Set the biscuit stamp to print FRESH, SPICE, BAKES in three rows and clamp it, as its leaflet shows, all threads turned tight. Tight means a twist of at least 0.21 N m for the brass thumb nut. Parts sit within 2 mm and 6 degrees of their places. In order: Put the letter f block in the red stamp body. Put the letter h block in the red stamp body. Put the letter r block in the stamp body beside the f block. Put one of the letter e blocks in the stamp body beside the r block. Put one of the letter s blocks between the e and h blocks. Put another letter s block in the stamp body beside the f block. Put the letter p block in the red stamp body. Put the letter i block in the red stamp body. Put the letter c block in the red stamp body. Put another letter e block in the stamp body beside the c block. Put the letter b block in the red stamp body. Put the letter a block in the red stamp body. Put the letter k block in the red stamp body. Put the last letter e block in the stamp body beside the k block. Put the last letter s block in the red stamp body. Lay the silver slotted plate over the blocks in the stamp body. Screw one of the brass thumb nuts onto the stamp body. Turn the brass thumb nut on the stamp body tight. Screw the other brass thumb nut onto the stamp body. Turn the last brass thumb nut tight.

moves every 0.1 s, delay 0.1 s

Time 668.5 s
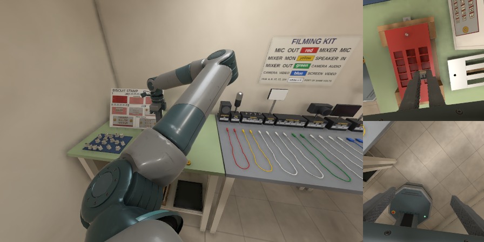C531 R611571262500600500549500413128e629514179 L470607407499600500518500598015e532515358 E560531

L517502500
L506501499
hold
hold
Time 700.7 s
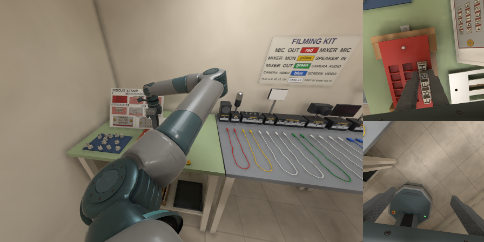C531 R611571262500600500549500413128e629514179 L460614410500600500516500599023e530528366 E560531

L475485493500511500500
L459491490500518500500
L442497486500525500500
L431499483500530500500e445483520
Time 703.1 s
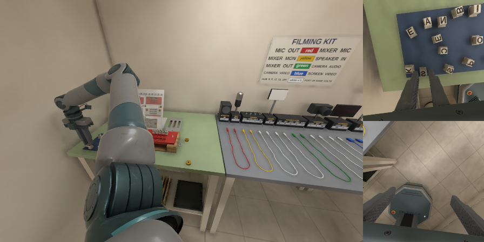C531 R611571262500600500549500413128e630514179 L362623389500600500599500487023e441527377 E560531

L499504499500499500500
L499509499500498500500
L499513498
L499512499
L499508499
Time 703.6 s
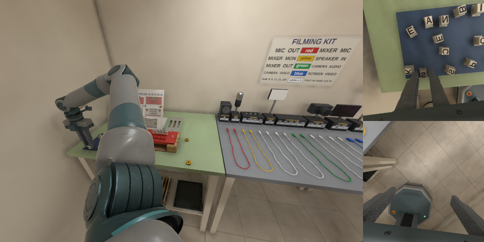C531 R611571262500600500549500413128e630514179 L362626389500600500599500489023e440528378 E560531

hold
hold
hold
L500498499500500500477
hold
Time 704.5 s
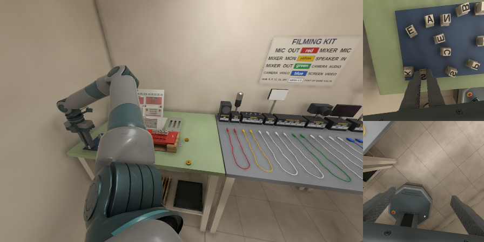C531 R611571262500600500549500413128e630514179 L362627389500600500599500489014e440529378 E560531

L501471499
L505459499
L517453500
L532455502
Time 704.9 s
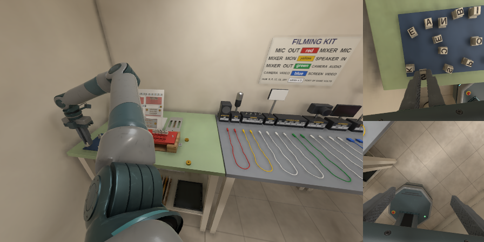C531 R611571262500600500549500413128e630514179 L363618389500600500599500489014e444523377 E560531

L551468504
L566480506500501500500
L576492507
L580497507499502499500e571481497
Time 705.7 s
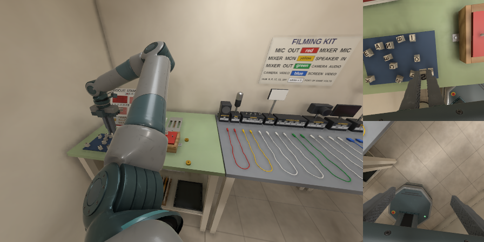C531 R611571262500600500549500413128e629514179 L408607393499600500599501487014e488508373 E560531

L581499507
L581499507500501499500
L580499507500501499500
L580499507500502499500
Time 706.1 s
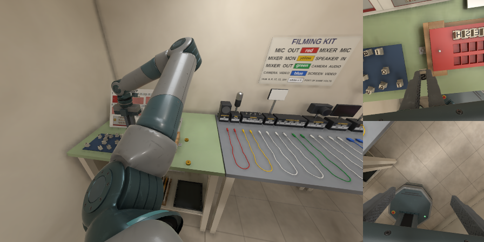C531 R611571262500600500549500413128e629514179 L436607396499600500599501486014e511506366 E560531

L580499507
L578499507
L568501505500501499500
L554504504
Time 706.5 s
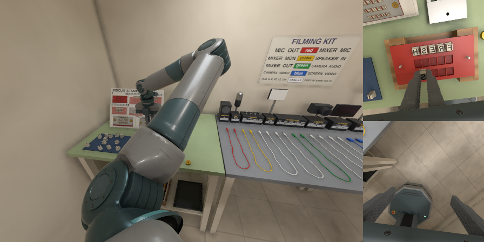C531 R611571262500600500549500413128e629514179 L460607398499600500599501484014e527508358 E560531

L534506502
L518507501
hold
hold
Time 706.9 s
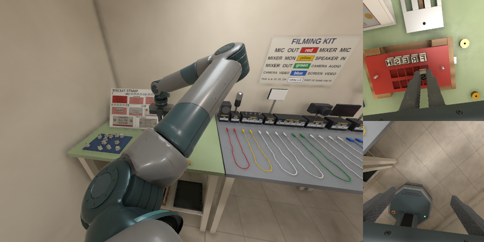C531 R610571262500600500549500413128e629514179 L475609399500600500599500484014e537511352 E560531

hold
hold
L500505499
L500511499
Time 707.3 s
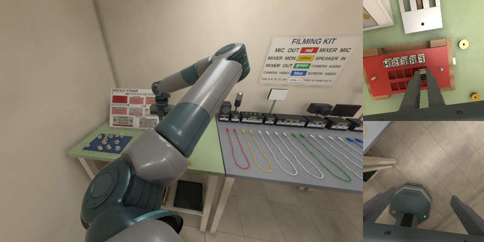C531 R611571262500600500549500413128e629514179 L475610400500600500599500484014e537511352 E560531

L499515498
L499514498
L499511499
L500508499
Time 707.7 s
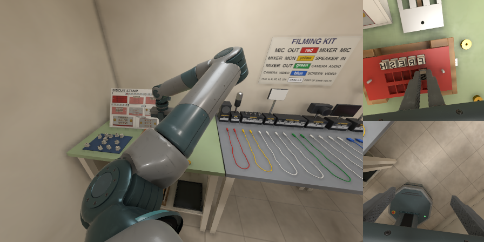C531 R611571262500600500549500413128e629514179 L475615399500600500599500484014e537513353 E560531

L500504499
hold
hold
hold
L499498499500500500510
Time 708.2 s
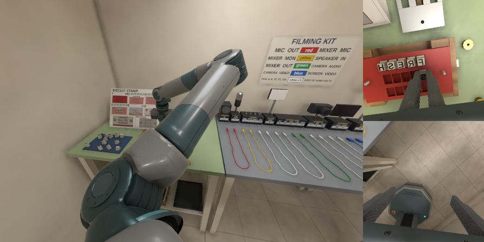C531 R611571262500600500549500413128e629514179 L475617399500600500599500484014e537515354 E560531

L499497499500500500509
L499492499
L499487498
L496481498
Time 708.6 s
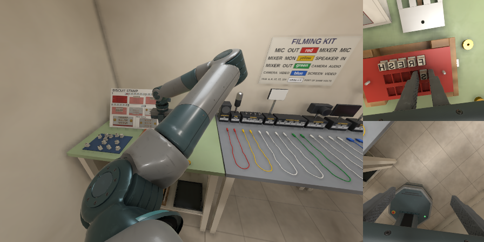C531 R611571262500600500549500413128e629514179 L475616400500600500599500484023e537514353 E560531

L490480497500502500500
L476485495500504500500
L460492493500506500500
L443497491500507500500
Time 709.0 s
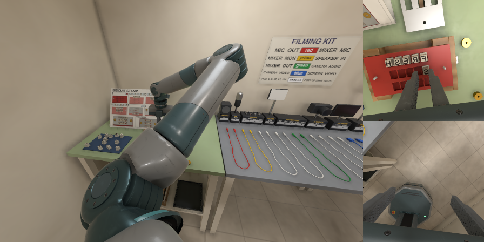C531 R610571262500600500549500413128e629514179 L472610399500600500598500482023e535511353 E560531

L431499489500509500500
L424499488500510500500
L422499487500511500500
L422499487500511500500
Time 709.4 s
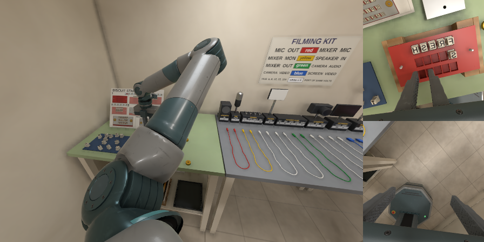C531 R611571262500600500549500413128e629514179 L451610396500600500596500472023e519507362 E560531

L422499486500511501500
L422499486500511501500
L422502487501511501500
L423509487501510501500
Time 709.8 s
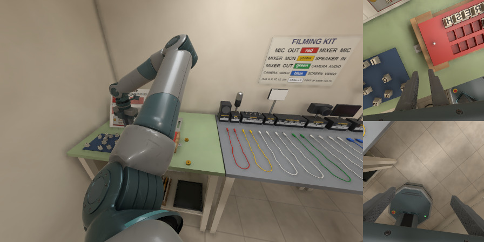C531 R611571262500600500549500413128e629514179 L424610392501600500592499460023e496505370 E560531

L425517488501510501500
L436526489500509501500
L449530491500507501500
L468527494500504501500
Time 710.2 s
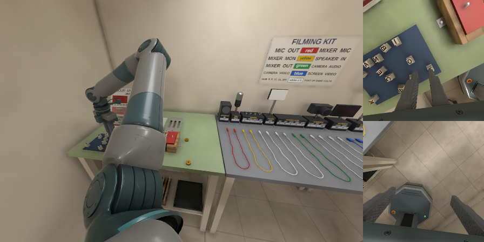C531 R611571262500600500549500413128e630514179 L397616389501600500585499448023e468510376 E560531

L483519496
L494509498
hold
hold
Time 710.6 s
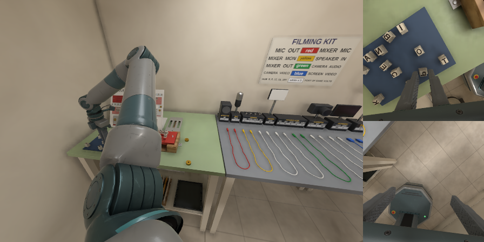C531 R611571262500600500549500413128e630514179 L391623388500600500584500446023e463513377 E560531

hold
L499505499
L499510499500501500500
L499513499
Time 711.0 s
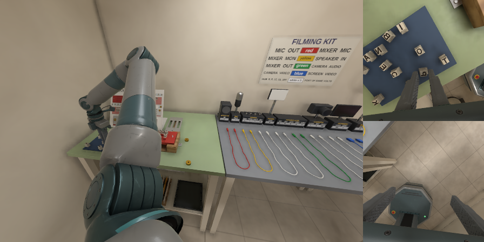C531 R611571262500600500549500413128e629514179 L390624388500600500584500446023e462513377 E560531

L499512499
L500508499
hold
hold
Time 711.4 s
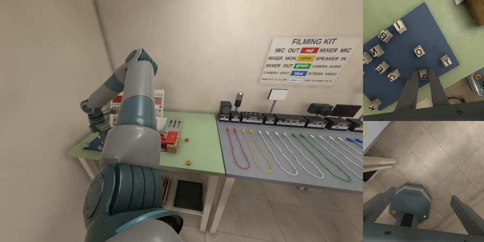C531 R611571262500600500549500413128e630514179 L390628388500600500584500445023e461515377 E560531

hold
L499498499501500500477
hold
L499497499
L500496498
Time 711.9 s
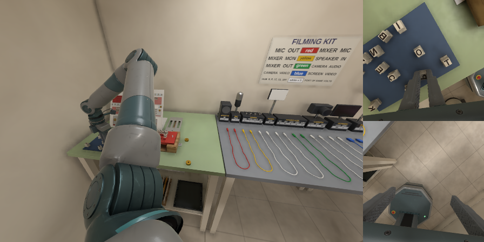C531 R611571262500600500549500413128e630514179 L390628388500600500584500445015e461515377 E560531

L500492498
L500486498
L501473499500499500500
L504461500500497499500
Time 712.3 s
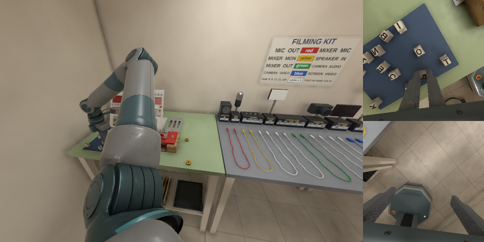C531 R611571262500600500549500413128e630514179 L390625388500600500584501445015e462513376 E560531

L514454502500489499500
L527455503499480499500
L546466506499467500500
L561478509499457500500
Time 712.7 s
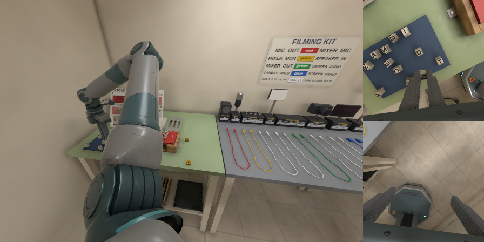C531 R611571262500600500549500413128e630514179 L394612388500600500589500455015e469508375 E560531

L571490511500450500500
L575496512500447500500
L576499512500445499500
L577500511500445499500
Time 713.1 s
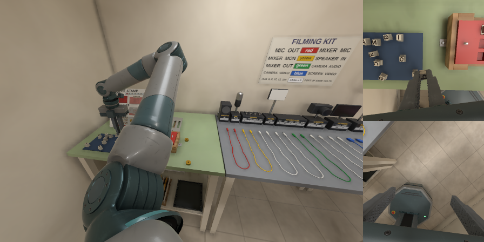C531 R611571262500600500549500413128e629514179 L420607393499600500599501515015e500511373 E560531

L577499511500444499500
L577499512501445499500
L576499511500445499500
L573500511500447499500
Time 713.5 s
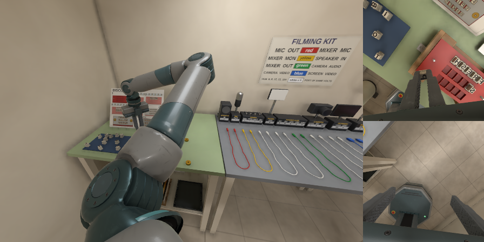C531 R611571262500600500549500413128e629514179 L443607396499600500574501567015e520518368 E560531

L562502509500454499500
L549504507500464500500
L531506504500477499500
L516506502500487499500
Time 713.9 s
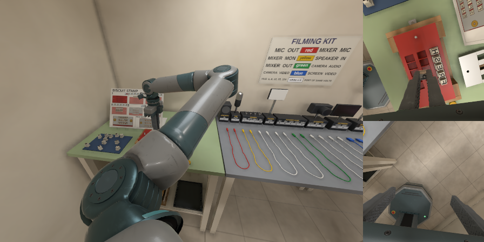C531 R610571262500600500549500413128e629514179 L467608400499600500524501597015e540528358 E560531

L506504501
L501501500
hold
hold
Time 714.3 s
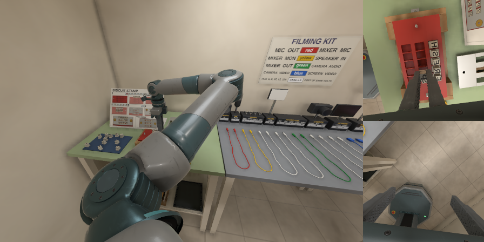C531 R610571262500600500549500413128e629514179 L470610400500600500516500599015e541529358 E560531

L499505498
L499511499
L499515499
L500514499
L500511499
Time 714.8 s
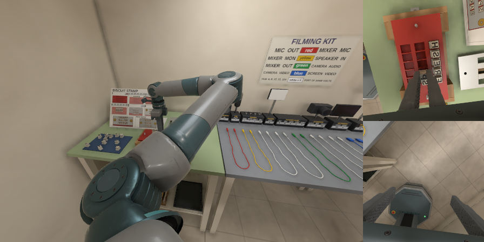C531 R611571262500600500549500413128e629514179 L469613400500600499516500599015e541531358 E560531

L500508498501500500500
hold
hold
hold
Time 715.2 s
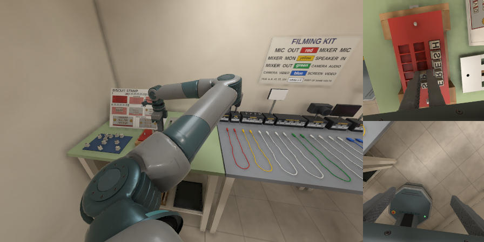C531 R611571262500600500549500413128e629514179 L470617400500600500516500599015e541533359 E560531

hold
L499498499500500500510
L499497499500500500508
L499492499
L499487499
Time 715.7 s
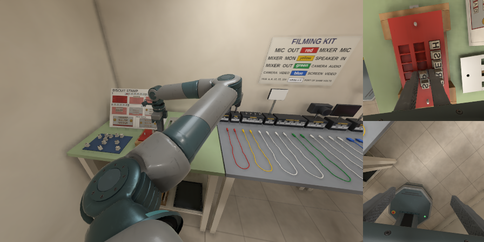C531 R611571262500600500549500413128e629514179 L469616400500600500516500599023e541533359 E560531

L496481500
L490480501
L476484503
L460492507
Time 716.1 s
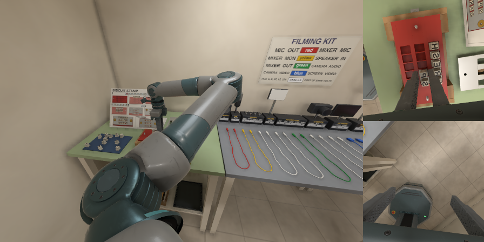C531 R610571262500600500549500413128e629514179 L468611401500600500516500599023e539529360 E560531

L442497510500501500500
L431499513
L424499514
L422499514
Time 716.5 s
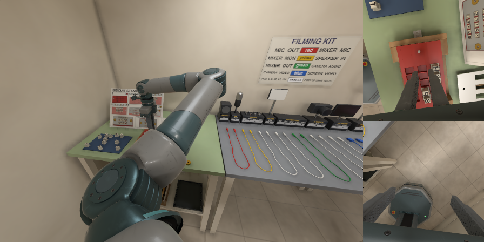C531 R611571262500600500549500413128e629514179 L449610405500600500517500598023e521529371 E560531

L422500514501501501500
L422501514
L423508514
L425516514
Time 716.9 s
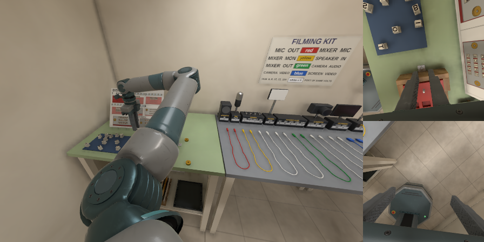C531 R611571262500600500549500413128e629514179 L426610410500600500518500598023e503530379 E560531

L435526512501501500500
L448530509
L468527506
L484519503501500501500
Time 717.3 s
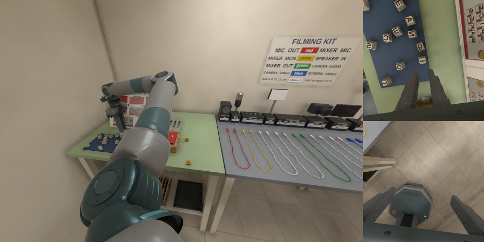C531 R611571261500600500549500413128e630514179 L401619415501600499519501598023e477537385 E560531

L495509501
hold
L499500499
hold
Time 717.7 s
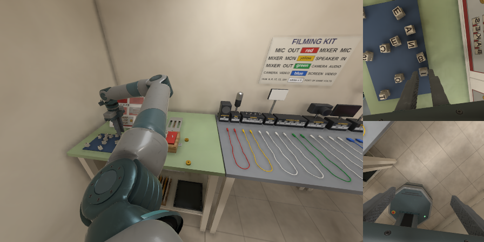C531 R611571261500600500549500413128e629514179 L399623416500600500519500598023e476538385 E560531

hold
hold
L500504498
L500509498
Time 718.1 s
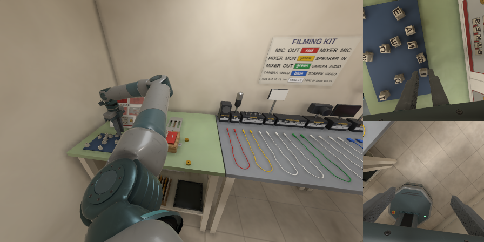C531 R611571261500600500549500413128e629514179 L399623416500600500519500598023e476538385 E560531

L500513499
L500512499
L500508499
hold
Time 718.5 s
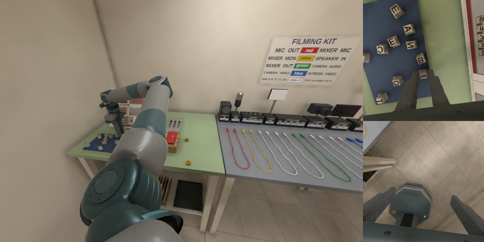C531 R611571261500600500549500413128e629514179 L399627416500600500519500598023e475540386 E560531

hold
hold
L500498499500500500477
L500497499
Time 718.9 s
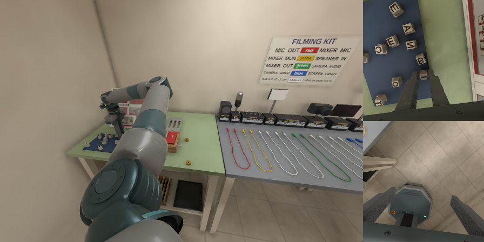C531 R611571261500600500549500413128e629514179 L399628416500600500519500598015e475540386 E560531

hold
L499496499
L499492499
L500485499
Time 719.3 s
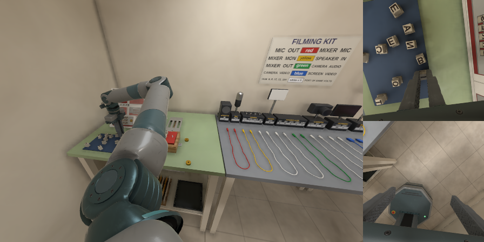C531 R611571261500600500549500413128e629514179 L399627416500600500519500598015e475540386 E560531

L501472498
L504461497
L514454496
L528455494
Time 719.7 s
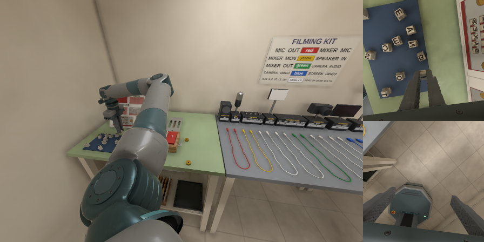C531 R611571261500600500549500413128e630514179 L399618415500600500519500598015e477537385 E560531

L546466490
L561479486
L571490484499499500500
L575496483
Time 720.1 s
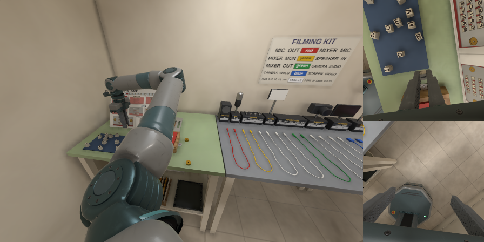C531 R611571261500600500549500413128e629514179 L418607412499600501519499598015e497529381 E560531

L576498482499499499500
L576499482499499499500
L576500482
L573500483499499499500
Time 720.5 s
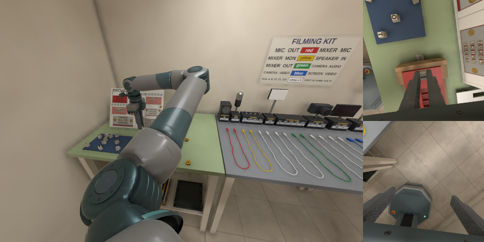C531 R611571262500600500549500413128e629514179 L444607406499600501518500598015e521528371 E560531

L564503485
L550505488500499499500
L531507492
L516507495
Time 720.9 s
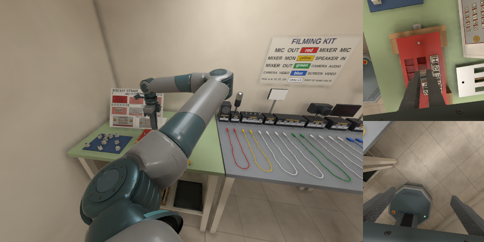C531 R611571262500600500549500413128e629514179 L461608402499600500517500599015e534529363 E560531

hold
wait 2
L500499499
hold
L500500499
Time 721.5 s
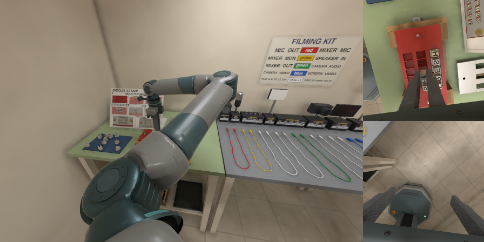C531 R611571262500600500549500413128e629514179 L464610401500600500517500599015e537530361 E560531

L500505499
L500511499
L500514499
L499514499
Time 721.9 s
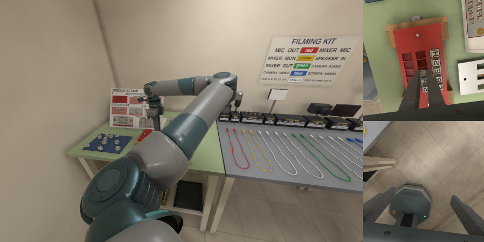C531 R611571262500600500549500413128e629514179 L465613401500600500517500599015e538532362 E560531

L499511498
L499508498
L500504499
L500501499
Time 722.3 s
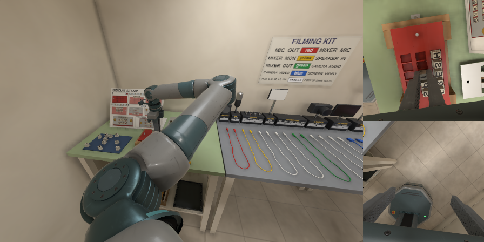C531 R611571262500600500549500413128e629514179 L464617401500600500517500599015e538534362 E560531

hold
hold
L499498499500500500510
L499497499500500500508
L499492499
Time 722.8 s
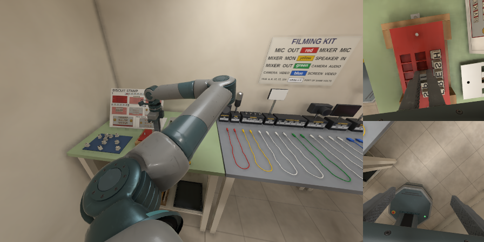C531 R611571262500600500549500413128e629514179 L464617401500600500517500599024e538535362 E560531

L499486498
L496481498500498500500
L490479498500495500500
L474484498500487500500
